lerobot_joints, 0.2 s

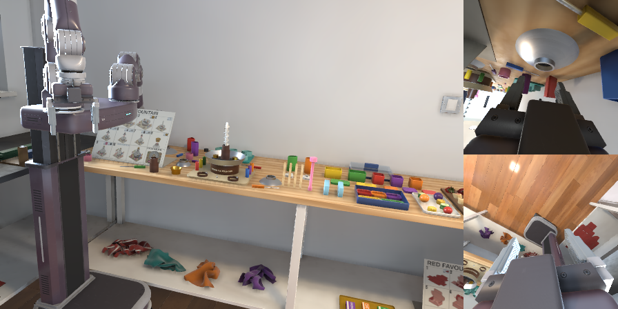R joints 46 0 26 112 0 42 0, 275 -407 1137, 0 0 -100, -71 -70 0, 94. L joints 112 68 28 56 -120 -54 -144, 39 655 876, 69 18 -70, -27 96 -2, 64. Torso joints 829. Base. Camera 922 -1208 1337, -24 94 -25, 96 26 6
{"right_j1.pos": 45.6, "right_j2.pos": 0.3, "right_j3.pos": 25.9, "right_j4.pos": 111.9, "right_j5.pos": 0.3, "right_j6.pos": 42.2, "right_j7.pos": -0.3, "right_grip.pos": 100, "left_j1.pos": 112.2, "left_j2.pos": 68.5, "left_j3.pos": 28.0, "left_j4.pos": 55.7, "left_j5.pos": -120.1, "left_j6.pos": -54.5, "left_j7.pos": -144.0, "left_grip.pos": 68, "t1.pos": 828.6, "forward.pos": 0.0, "left.pos": 0.0, "turn_left.pos": 0.0}

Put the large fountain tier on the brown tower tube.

{"right_j1.pos": 45.6, "right_j2.pos": 0.3, "right_j3.pos": 25.9, "right_j4.pos": 111.9, "right_j5.pos": 0.3, "right_j6.pos": 42.1, "right_j7.pos": -0.2, "right_grip.pos": 100, "left_j1.pos": 112.1, "left_j2.pos": 70.2, "left_j3.pos": 27.8, "left_j4.pos": 54.4, "left_j5.pos": -120.2, "left_j6.pos": -54.0, "left_j7.pos": -145.0, "left_grip.pos": 68, "t1.pos": 828.6, "forward.pos": 0.0, "left.pos": 0.1, "turn_left.pos": 0.0}
